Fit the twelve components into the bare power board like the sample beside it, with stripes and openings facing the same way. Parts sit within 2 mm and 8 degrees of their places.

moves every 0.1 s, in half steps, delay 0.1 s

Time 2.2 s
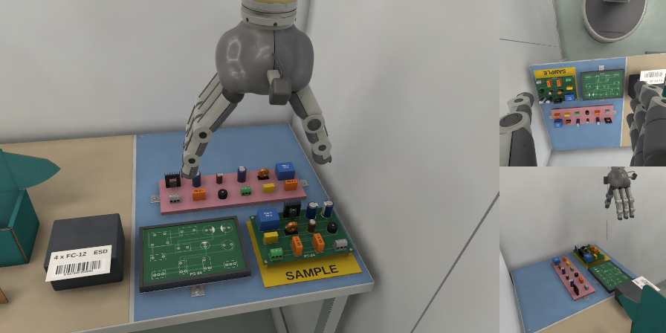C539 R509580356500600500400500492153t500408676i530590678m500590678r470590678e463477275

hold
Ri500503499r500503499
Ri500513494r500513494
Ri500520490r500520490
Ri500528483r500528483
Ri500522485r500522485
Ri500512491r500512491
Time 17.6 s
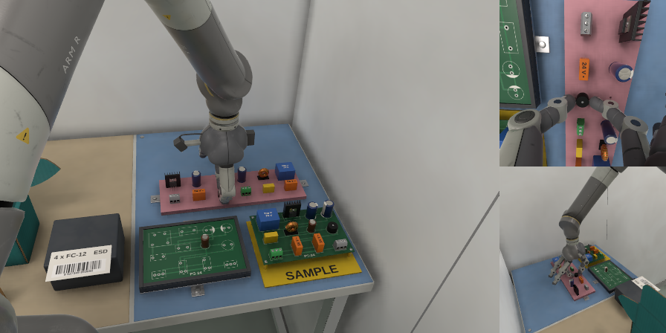C539 R496652415500600500478500598021t500477676i530624657m500521678r470624657e467511353

Rt500503499i500499501m500494498r500499501
Rt500506497i500496504m500488495r500496504
Rt500509496i500493506m500484493r500493506
R500498500i500492506m500485494r500492506
R500486500t500509497i500492506r500492506
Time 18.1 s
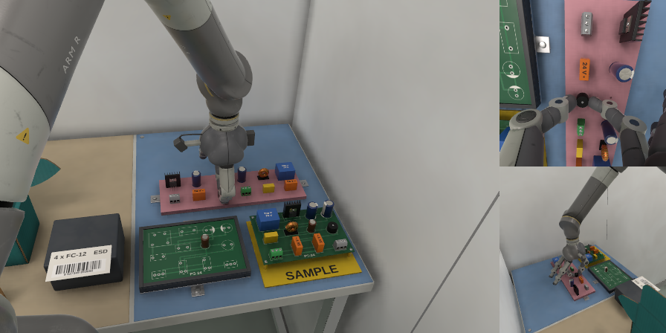C539 R496652415500600500478500598017t500478675i530619661m500518678r470619661e467511353

R500472498i500492506m500485495r500492506
R501458487i500492505r500492505
R504450472i500492505r500492505
R508464440i500492505r500492505
R513486408i500492505r500492505
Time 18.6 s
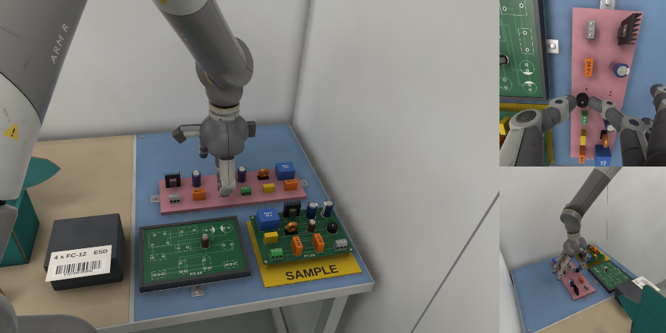C539 R496642410500600500478500598017t500478675i530607669m500518678r470607669e466502345

R514498389i500492505r500492505
R514502388i500492504r500492504
R512512396
R510522413
R506524447i500497501r500497501
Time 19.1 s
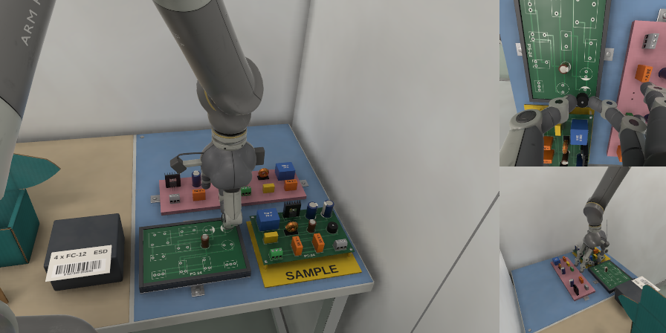C539 R500643382500600500478500598017t500478675i530597675m500518678r470597675e470493333

R503520479
R501512494
hold
hold
hold
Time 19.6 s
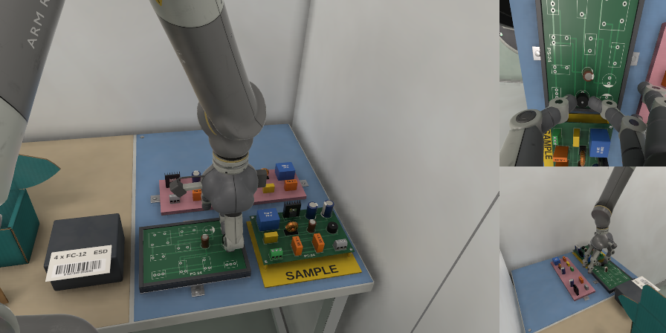C539 R500647377500600500478500598017t500478675i530594676m500518678r470594676e471494334

hold
R500502502
R502504501
R500506500
R500508500
R500510500
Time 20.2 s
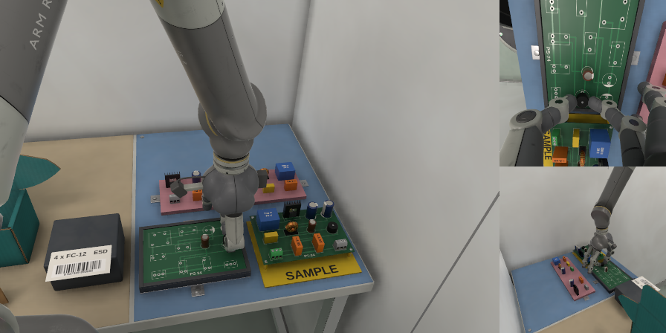C539 R500648377500600500478500598017t500478675i530594676m500518678r470594676e471494334

R500506500
R500502500
hold
hold
Rt500505499m500492498
R500502500t500501500m500499500
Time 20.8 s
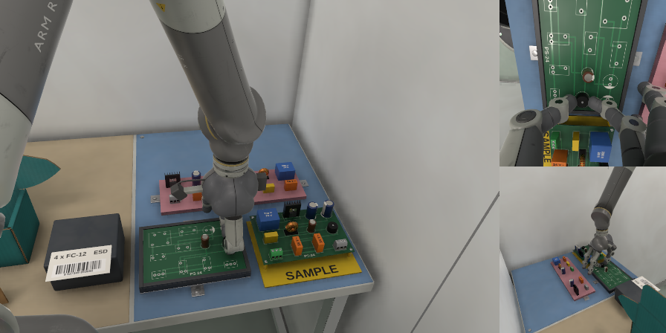C539 R500649377500600500478500598017t500478675i530594676m500518678r470594676e472495335

Rt500499500m500502500
Rt500497500m500503500
Rt500496500m500504500
R500498500
R500484500t500497500m500503500
R500468502t500499500i500509496m500503500r500509496
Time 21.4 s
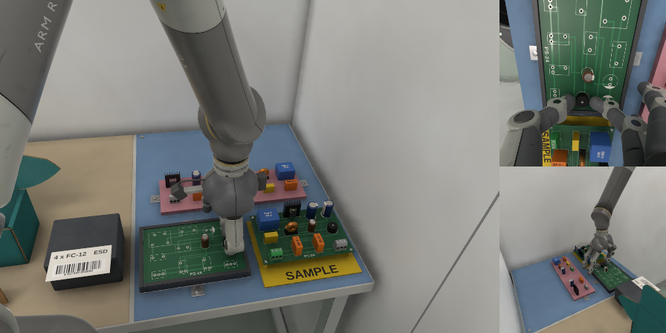C539 R500649377500600500478500598024t500475676i530594676m500522678r470594676e472495335

R507460519i500519490m500502500r500519490
R515464544502500501500t500504500i500529481m500497500r500529481
R528480582t500502500i500521485m500495499r500521485
R539494610502500501500t500503500i500513490m500497500r500513490
R543502625t500503499i500504497m500496499r500504497
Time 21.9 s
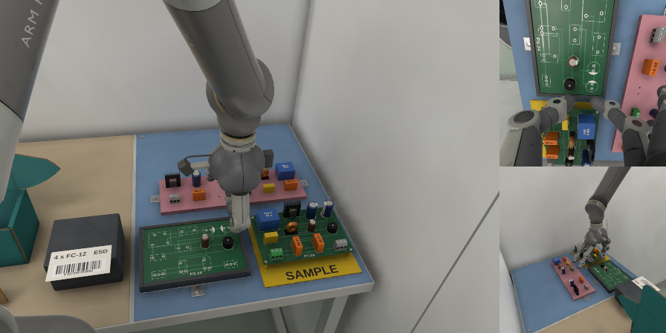C539 R504641387500600501478499598023t500476676i530620661m500522678r470620661e471494334

R543502625504500499500t500506498i500496503m500492497r500496503
R543500625506500501500t500501500i500499500m500498500r500499500
R542500624t500499501i500502498m500503501r500502498e520574555
R538504606m500505502e514572550
R529506584504500499500i500502498e515562537
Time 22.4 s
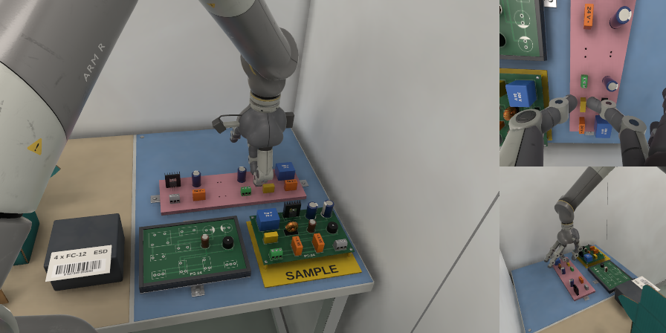C539 R516641421499600503479497598016t500479675i530622659m500517677r470622659e477512350

R518508547e511536518
R508510517504500499500e505514505
Re502500500
hold
hold
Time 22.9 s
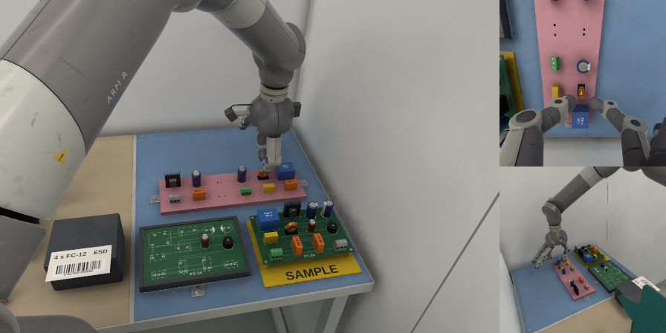C539 R520643433499600505478495598020t500477676i530624657m500520678r470625656e479522356

hold
R500512500
R500524500
R500530500
R500528500t500504500m500496500
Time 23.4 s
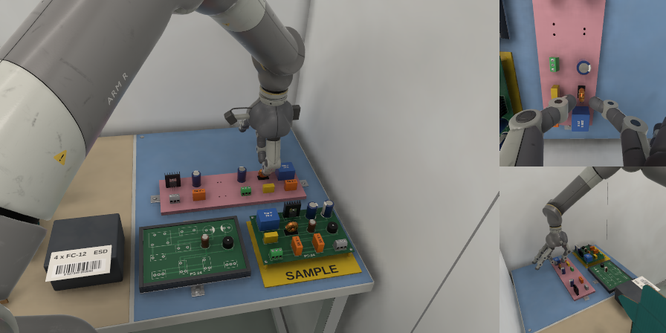C539 R520646433499600505478495598020t500477676i530624657m500520678r470625656e480524357

R500520498t500505500m500495500
R500510498t500505500m500495500
Rt500505500m500495500
Rt500505500m500495500
Rt500505500m500495500
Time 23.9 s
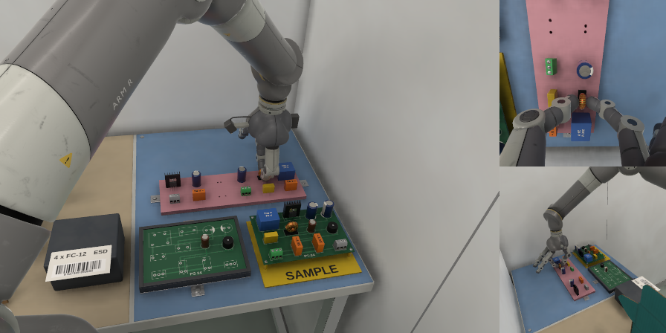C539 R520650433499600505478495598009t500483676i530624657m500515678r470625656e480525358

Rt500502499i500500501m500496498r500499501
Rt500505498i500498502m500491496r500494505
Rt500508496i500493506m500486493r500493506
R500496500t500509496i500493506m500486494r500493506
R500484500t500510496i500492506m500485494r500492506
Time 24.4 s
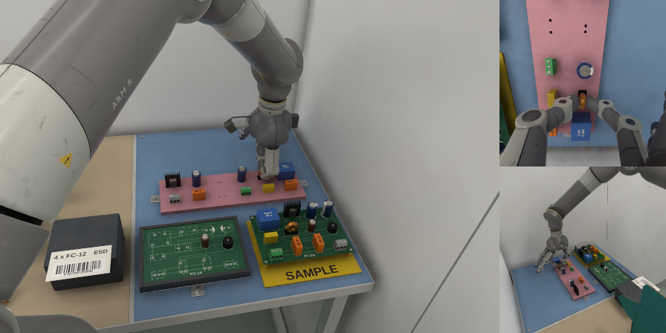C539 R520650433499600505478495598006t500484676i530621660m500513678r470620661e480525358

R500468498i500492506r500492506
R488460482i500492506r500492506
R473462463i500492505r500492505
R453476433i500492505r500492505
R434492407i500492505r500492505
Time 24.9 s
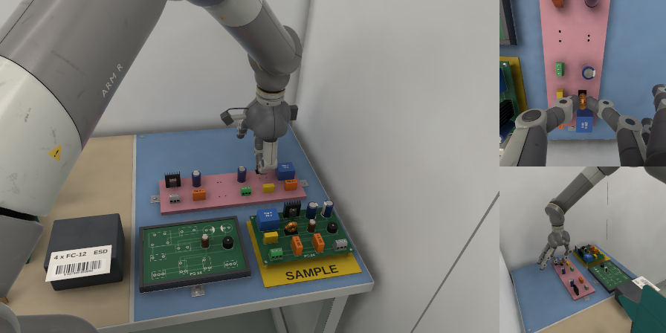C539 R517642429499600505478495597005t500485676i530610668m500513678r470610669e478517354

R425500393i500492505r500492505
R424500391i500492505
R425500393
R423500393
R422500391
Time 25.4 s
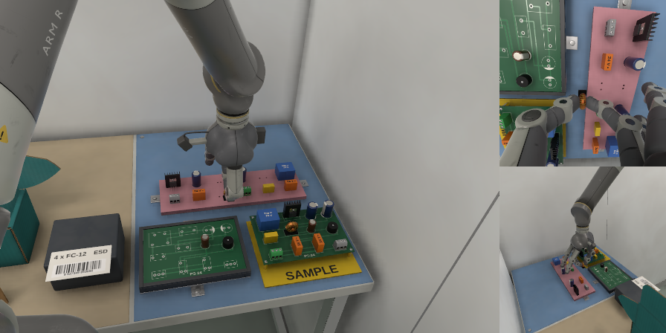C539 R495641398499600506478494597005t500485676i530599675m500513678r470599675e467494336

R425500395
R437506408
R452512429
R472518460
R491518488
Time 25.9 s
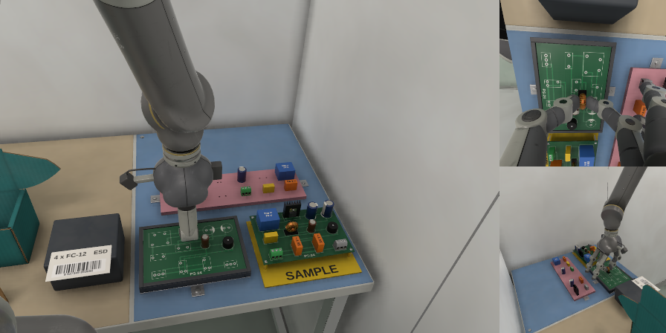C539 R479643374499600506478494597005t500485676i530598676m500513678r470599675e461487327

R498512499
hold
hold
R500500500
hold
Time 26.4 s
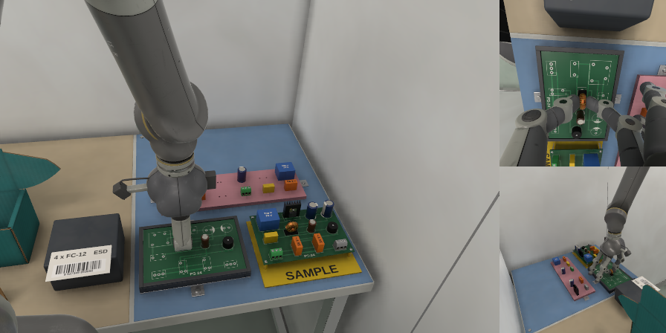C539 R478645373499600505478495598005t500485676i530598676m500513678r470599675e461488329

R500502500
R500504500500502500500
R500506500
R500510500
R500510498
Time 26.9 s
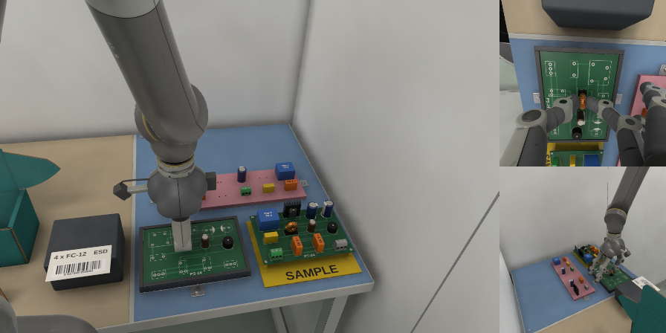C539 R478646374499600505479495598005t500485676i530598676m500513678r470599675e462488329

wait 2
R500500500
hold
Rt500507497m500489496
Rt500502499m500496499
R500502500t500499500m500501500
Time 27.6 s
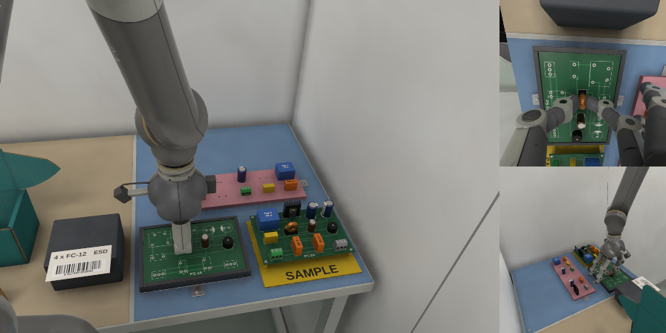C539 R478647373499600505479495598005t500485676i530598676m500513678r470599675e462489330

Rt500498500m500502500
Rt500497500m500503500
Rt500496500m500504500
R500496500
R500482500i500511494r500511494
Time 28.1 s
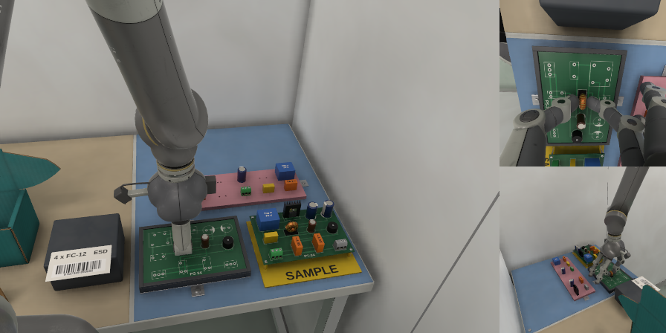C539 R478647373499600505479495598013t500481676i530598676m500517678r470599675e462489330

R501462504500502500500i500519488r500518488
R501432520500510500500i500519488r500517488
R501412545500520500500t500496500i500515489m500504500r500509493
R503412582500534500500t500492500i500509493m500507500r500507494
R505428612498548500500t500493500m500507500
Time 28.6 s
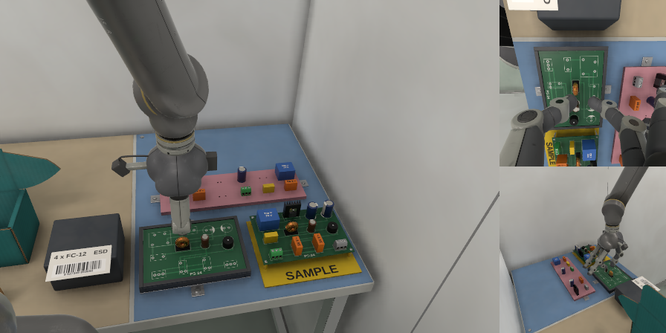C539 R478631380500600506490494599019t500478676i530619662m500520678r470613667e455483322

R504474627498556500500i500504496
R502522627500556500500i500504496r500507495
R503562623500554500500i500504496e500578603
R503582615502550500500i500503497e518588601
R503572588502538500500r500505496e516574574
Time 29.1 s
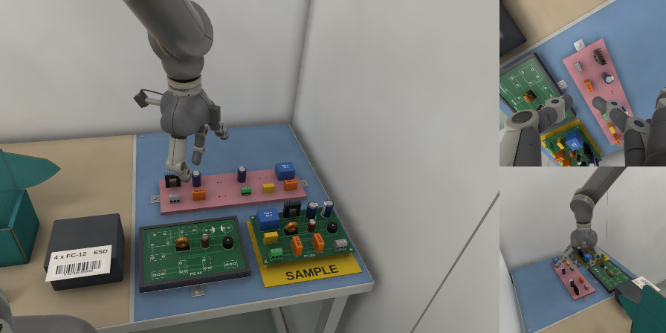C539 R479633413502600503540496592031t500472676i530621661m500526678r470617664e453500345

R501546555502524500500r500505496
R500520525504512499500i500503497r500505496
R499508506r500505496
Ri500503497
Ri500506495
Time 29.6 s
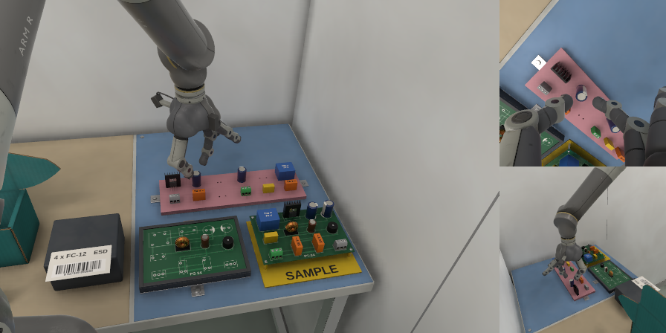C539 R479641424503600504554495584031t500472676i530619662m500526678r470622659e454507351

Rr500502498
R500510500i500507493
R500520500i500503497
R500526500i500502498r500503497
R500526500t500504500m500496500r500502498
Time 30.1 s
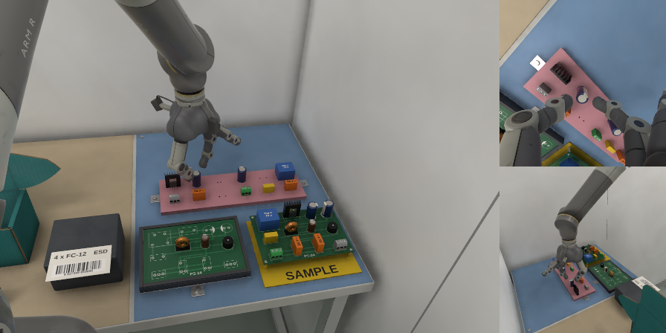C539 R479644424503600504554495584031t500472676i530622659m500526678r470622659e454508352

R500518500t500505500i500503497m500494500
R500510500t500505500
Rt500505500m500494500
Rt500505500m500495500
Rt500501500m500498500
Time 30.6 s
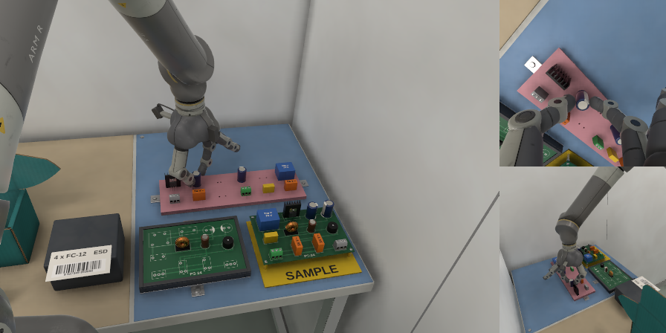C539 R479648424503600504554495584019t500478676i530621661m500520679r470622660e454510354

Rt500503498i500503497m500493497r500502498
Rt500507497i500499501m500488495r500498501
Rt500510496i500495504m500485493r500494505
R502498500i500493506m500486495r500493506
R502484500i500492506m500486495r500494504
R502468500500498500500i500493505r500495504
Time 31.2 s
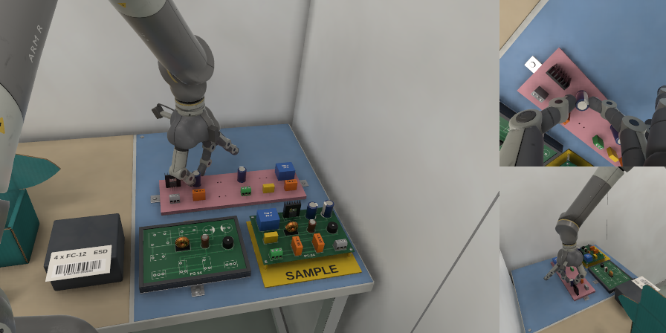C539 R479648424503600504554495584017t500478675i530616664m500518678r470615666e454510354

R504456491500488500500r500495503
R509454479500474500500i500499501r500494504
R522468462500454500500
R530488447498436500500i500501499r500495503
R534498438498426500500
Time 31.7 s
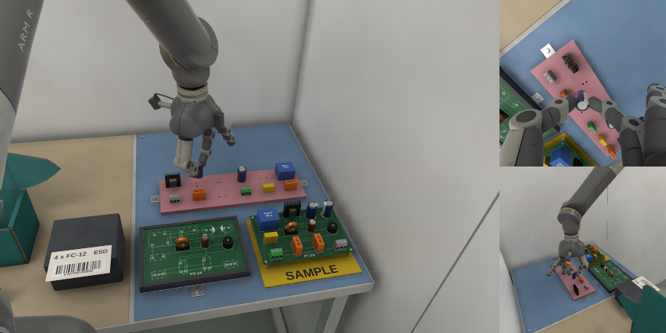C539 R482638419502600505535494593017t500478675i530608671m500518678r470606671e457502347

R532500439500424500500
R532500439500424500500i500497502r500498501
R534500438498424500500
R534500438498424500500
R532502439498424500500r500498501
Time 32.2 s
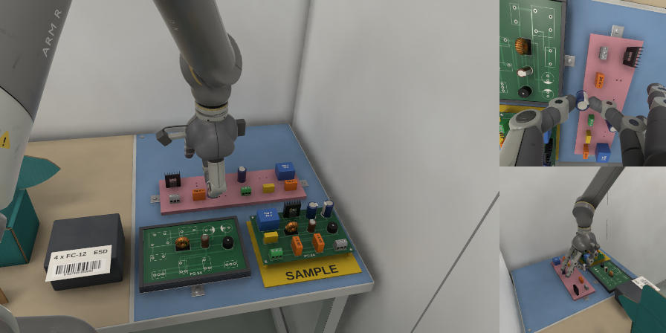C539 R492638401498600505458495591017t500478675i530605672m500518678r470602673e475495333

R531508443500428500500
R529518450500436500500
R519524467498456500500
R508524484498480500500
R501514496498494500500
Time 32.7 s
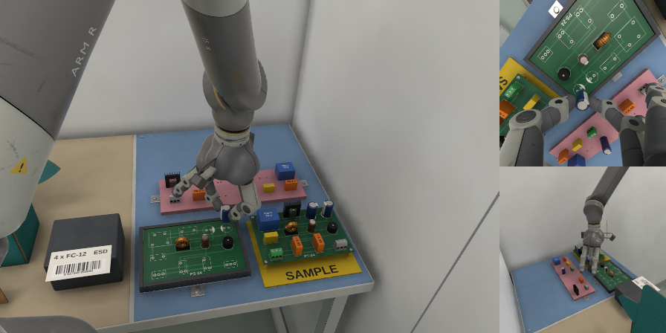C539 R499641388496600503417495556017t500478675i530604673m500518678r470601674e484494328

hold
R500500500
hold
hold
R500502500
R500504500
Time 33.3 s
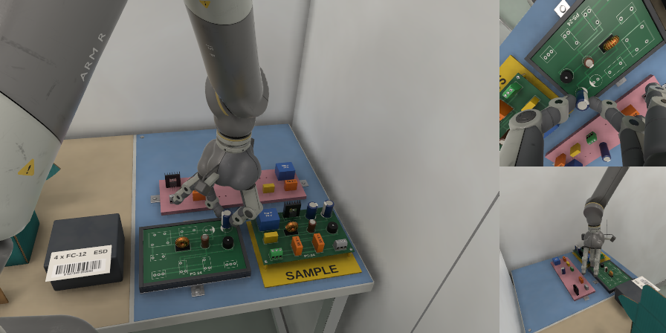C539 R499643388496600502416495554017t500478675i530604673m500518678r470601674e485496329

R500506500
R500510500
R500510500
R500506500
hold
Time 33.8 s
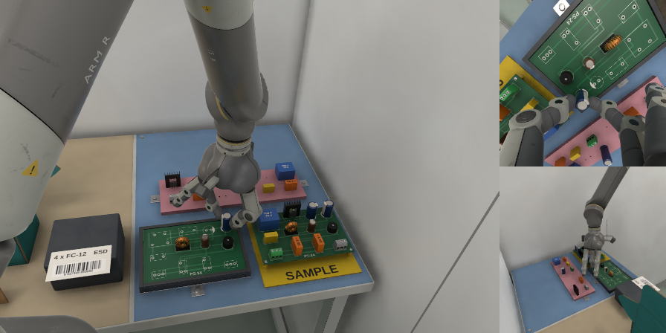C539 R499645388496600502416495554017t500478675i530604673m500518678r470601674e485497330

hold
R500500500t500508497i500501499m500489496r500499500
R500502500t500503499i500501500m500496499
Rt500499500m500501500r500501500
Rt500498500m500502500r500501500
Rt500496500i500499501m500503500
R500498500m500503500
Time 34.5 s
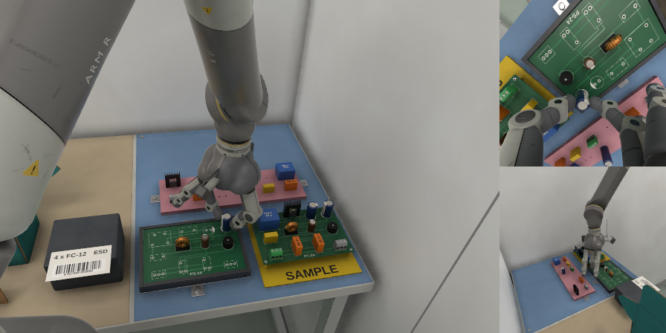C539 R499646388496600502416495554021t500477675i530605672m500520678r470601674e485497330

R500486500
R500474502i500507495m500503500r500511493
R507470511502506500500i500507495r500517488
R518472524500518500500i500514490r500517488
R540482554500538500500r500513490
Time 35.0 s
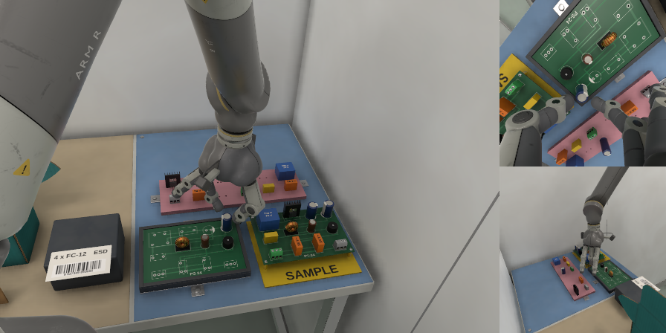C539 R500641389496600503418495557027t500474675i530610669m500524678r470612667e484495328

R556496579500554500500t500503500i500513490m500497500r500510492
R566502593500562500500t500502500i500507494m500496499r500506495
R569504597500564500500i500506495m500497500r500504497
R562514588500560500500t500502500i500502498m500496499r500501499
R553528576502552500500t500505498i500497502m500491497r500495504
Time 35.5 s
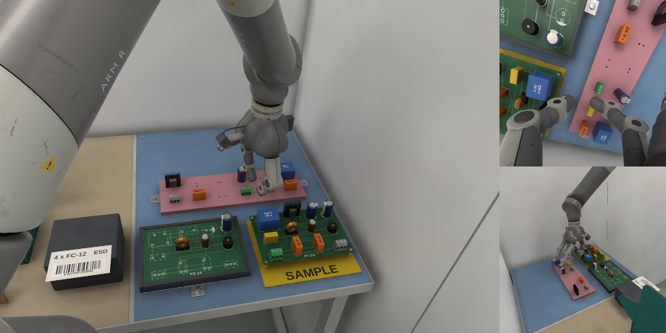C539 R516640412498600504459495591022t500476675i530624657m500521678r470625657e485505339

R534530545502532500500t500501500i500501499m500498500r500499500
R515522519501514498500t500500501i500505496m500503501r500502499
R503510503i500503497m500505502
R500504500i500503497
hold
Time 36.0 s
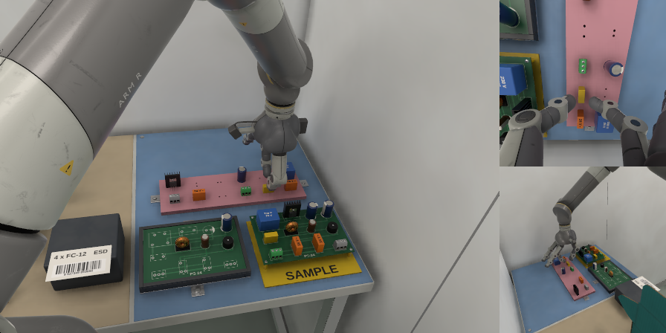C539 R522645420499600505479495598020t500477676i530623658m500520678r470625657e487516348

hold
R500510498
R500520500500498500500
R500524500
R500522500t500505500m500496500
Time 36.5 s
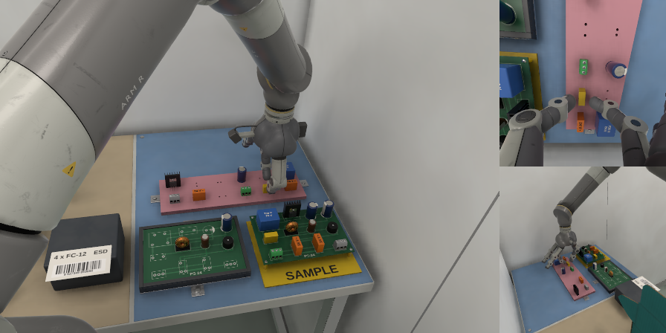C539 R522648421499600505478495597021t500477676i530624657m500521678r470625657e487517349

R500516498m500495500
R500508500t500506500
Rt500506500m500495500
Rt500506500m500495500
Rt500501500m500499500
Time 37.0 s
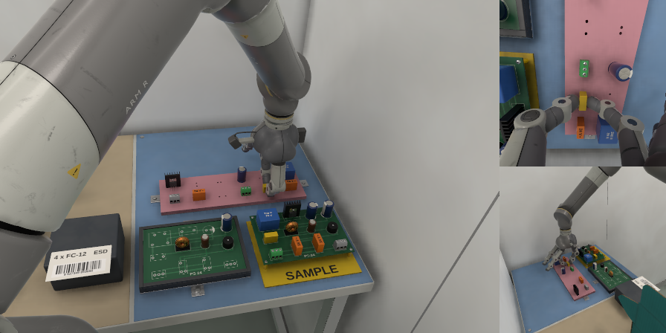C539 R522651420499600505478495597009t500483676i530624657m500516679r470625657e488519350

Rt500504498i500498501m500494497r500498502
Rt500507496i500493506m500488494r500493506
Rt500510495i500492506m500485493r500493506
R500498500t500509496i500492506m500486494r500492506
R500484500i500492506r500492506
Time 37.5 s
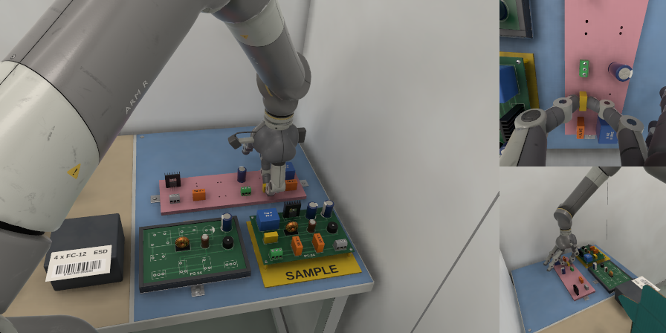C539 R522651420499600505478495597007t500484675i530617663m500514677r470619662e488519350

R498466499i500492505r500492506
R486444485i500492505r500492505
R468434469i500492505r500492505
R441452444i500492505r500492505
R418482423i500492504r500492505
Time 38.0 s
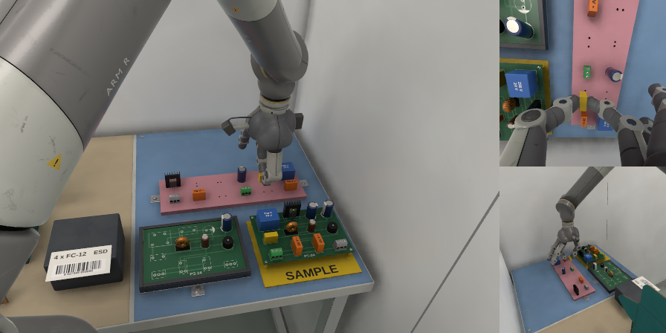C539 R518639416499600505477495597007t500484675i530606670m500514677r470607670e485510345

R407498412i500492504r500492504
R406498410i500493504
R408498409
R406500410499502502500i500497502r500496502
R404502410
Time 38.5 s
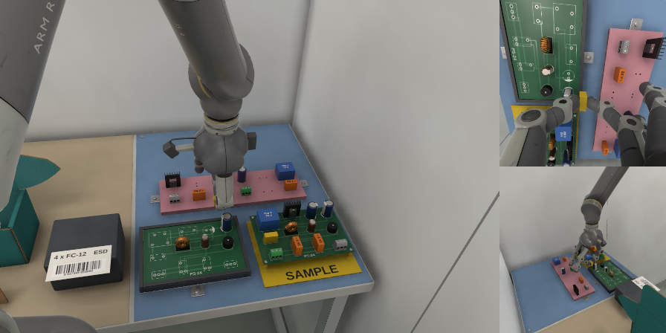C539 R492638391499600506478494597007t500484675i530596676m500514677r470598675e472493332

R407500412
R412500416
R422504424498500500500
R448520449
R473536476
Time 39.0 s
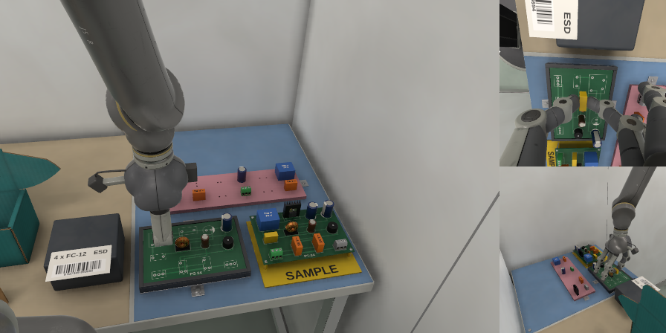C539 R469639369499600506478494597007t500484675i530595676m500514677r470595677e460483320

R492538494
R500530500
R500516500
hold
hold
